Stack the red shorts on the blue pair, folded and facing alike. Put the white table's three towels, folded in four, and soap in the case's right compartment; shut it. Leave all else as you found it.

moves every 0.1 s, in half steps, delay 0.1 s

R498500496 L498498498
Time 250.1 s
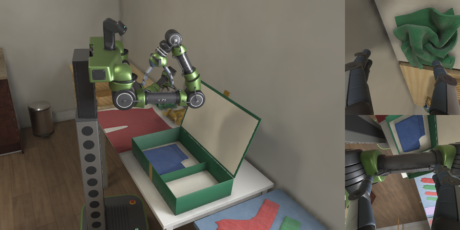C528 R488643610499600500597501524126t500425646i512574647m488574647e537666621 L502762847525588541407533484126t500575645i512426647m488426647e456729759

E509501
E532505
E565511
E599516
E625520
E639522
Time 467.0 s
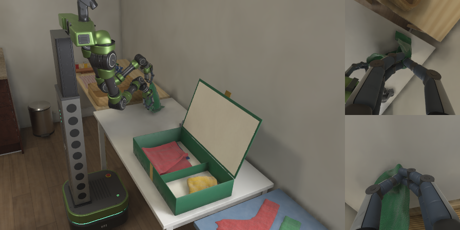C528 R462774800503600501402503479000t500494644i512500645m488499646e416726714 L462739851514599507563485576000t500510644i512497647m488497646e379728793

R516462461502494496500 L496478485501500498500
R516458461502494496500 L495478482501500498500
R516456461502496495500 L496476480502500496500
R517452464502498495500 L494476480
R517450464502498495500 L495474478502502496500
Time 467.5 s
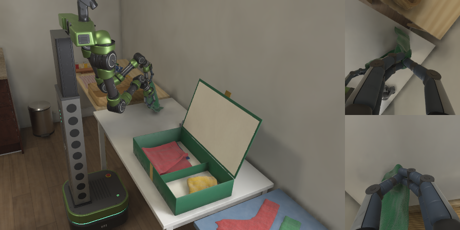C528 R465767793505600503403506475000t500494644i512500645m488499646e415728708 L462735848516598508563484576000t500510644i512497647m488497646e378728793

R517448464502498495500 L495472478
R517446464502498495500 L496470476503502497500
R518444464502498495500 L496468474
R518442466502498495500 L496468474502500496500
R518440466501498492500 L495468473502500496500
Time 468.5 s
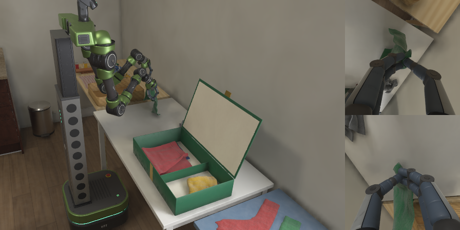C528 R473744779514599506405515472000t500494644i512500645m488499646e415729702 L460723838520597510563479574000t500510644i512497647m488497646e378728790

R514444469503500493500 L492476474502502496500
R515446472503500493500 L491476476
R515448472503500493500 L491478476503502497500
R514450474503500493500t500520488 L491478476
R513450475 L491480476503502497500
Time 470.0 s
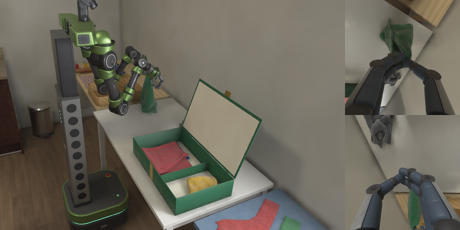C528 R483715766526596513408528473000t500496642i512501645m488501645e420728704 L455712825527595513564472571000t500510644i512497647m488497646e377729787

R505476489502500496500 L492490488
Rt500496501i500502501m500503501
hold
L499498497
hold
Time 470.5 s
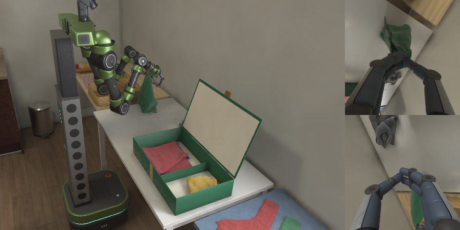C528 R484710764528595514409531473000t500493643i512503646m488503646e421728705 L454710823527595513564471571000t500510644i512497647m488497646e377729786

Rt500510495i500492496m500492496
Rt500520489i500484491m500484491
Rt500524485i500480488m500480488
Rt500520487i500483490m500483490
R500504489499502502500t500509494i500493495m500493495 L501494492501498498500
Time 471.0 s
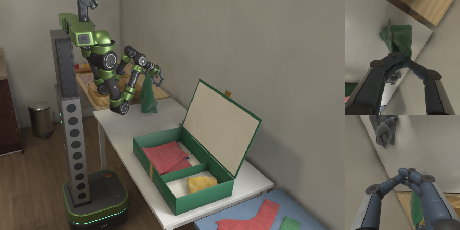C528 R484710764528595514409531473000t500498640i512500644m488500644e421728705 L454710823527595513564471571000t500510644i512497647m488497646e377729786

R504510477498502504500t500488502i500513501m500513501 L504488482500496496500
R504516467498504505500t500472505i500527503m500524503 L507482475499494493500
R507520461499504506500t500470505m500529504 L509480471498492490500
R506522459499504506500t500478504i500522503m500522503 L510480467496492489500
R506526457499504508500t500491501i500511501 L511480466496490489500
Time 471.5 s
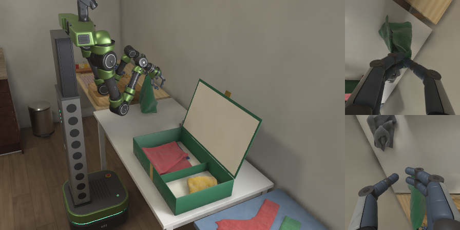C528 R485713760526596512408528474023t500478644i512519646m488518646e420729702 L456708820530594514561470573000t500510644i512497647m488497646e378729785

R504528453497504507500t500498501i500505500m500504500 L512480464494490489500
R504532451496504509500 L513482462494488489500
R503534449496506509500 L513484457494488489500
R502538448498506510500t500501500m500499500 L514486454495488487500
R500540447498506510500 L515488452493488486500
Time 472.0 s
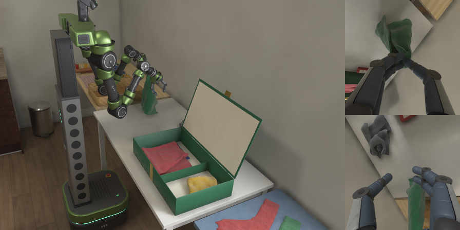C528 R486719751520597510405522477043t500469645i512529647m488529647e418730696 L459705813536592513553468579000t500510644i512497647m488497646e380729783

R498542446496506509500t500502500i500499499 L515492452493486486500
R497544448495506511500t500501500 L515496452491486487500
R496544452494506513500i500499500 L516500455488486488500
R495546454494506513500 L516502455486486487500
R493544457494504513500 L515502456485486489500
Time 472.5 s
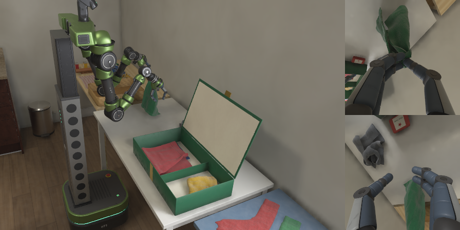C528 R486728740513599507403514480041t500471645i512528646m488529647e414732689 L463703803544589512542468585000t500510644i512497647m488497646e380729779

R492542459495504511500 L514504460487488490500
R491540463495504511500 L513504462489488491500
R489538466494504508500 L512506464491490491500
R490536469494504508500 L510506467491490491500
R490534474496504509500 L510508469491490491500
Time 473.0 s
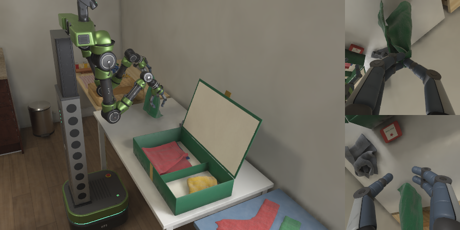C528 R485736733505600503402506483041t500471645i512528647m488529647e409732684 L466704796549587508533473591000t500510644i512497647m488497646e380729777

R491530476497504507500 L508508473492490494500
R492520483 L505506480494494495500
hold
hold
hold
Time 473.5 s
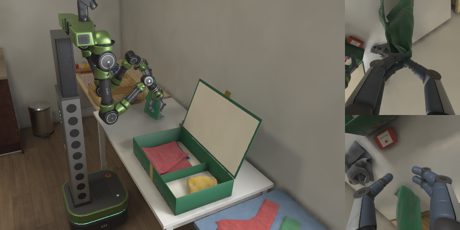C528 R483743727500600500401500485041t500471645i512528647m488529647e406733682 L468706790552585506526477594000t500510644i512497647m488497646e380729775

hold
hold
hold
hold
hold
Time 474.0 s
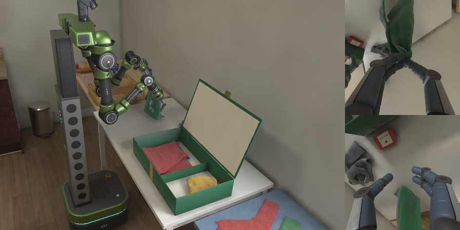C528 R483743727500600500401500485041t500471645i512528647m488529647e406733682 L468706790553585506526477594000t500510644i512497647m488497646e380729775

hold
hold
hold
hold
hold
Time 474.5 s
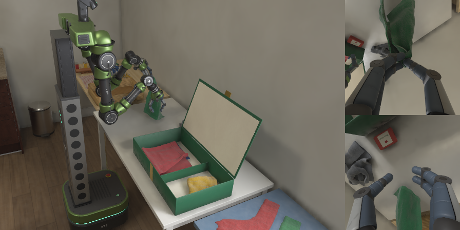C528 R483743727500600500401500485041t500471645i512528647m488529647e406733682 L468706790553585506526477594000t500510644i512497647m488497646e380729775

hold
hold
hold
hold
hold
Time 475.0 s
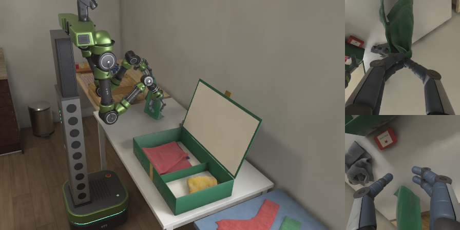C528 R483743727500600500401500485041t500471645i512528647m488529647e406733682 L468706790553585506526477594000t500510644i512497647m488497646e380729775

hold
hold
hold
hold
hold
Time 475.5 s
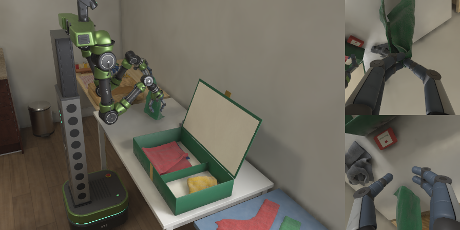C528 R483743727500600500401500485041t500471645i512528647m488529647e406733682 L468706790553585506526477594000t500510644i512497647m488497646e380729775

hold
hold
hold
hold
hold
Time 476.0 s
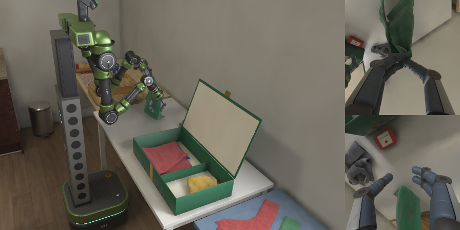C528 R483743727500600500401500485041t500471645i512528647m488529647e406733682 L468706790553585506526477594000t500510644i512497647m488497646e380729775

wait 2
R495502506 L498506505501500503500
R494506513499498502500 L499512513502502505500
R492508518 L498518519506504507500
R493510521 L496520523505504509500
R493510521500498500500 L496522523505504509500
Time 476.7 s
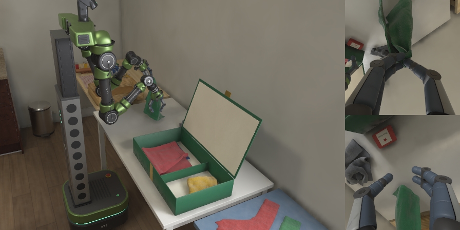C528 R482744729500600500401499485041t500471645i512528647m488529647e407733682 L468708792550586507528476593000t500510644i512497647m488497646e379729776

R493510521500496500500 L498522523505506509500
R491510520 L497524525505506509500
R491510520500496500500 L499524526507506510500
R490510522 L498526528507506510500
R490510522500496500500 L499524530505506509500
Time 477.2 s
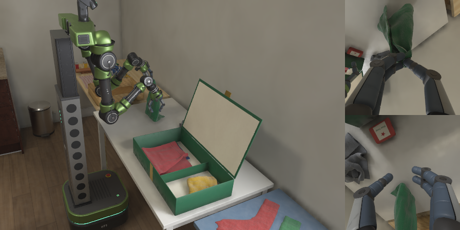C528 R481746734499600500402499482041t500471645i512528647m488529647e407733682 L468713797544589508533475591000t500510644i512497647m488497646e378730778

R490512522 L500526533505506509500
R490512522500496500500 L501526536504506511500
R490514522500496500500 L503528537504508511500
R490512522500496500500 L502528538504508511500
R490512522501496498500 L504530539504508511500
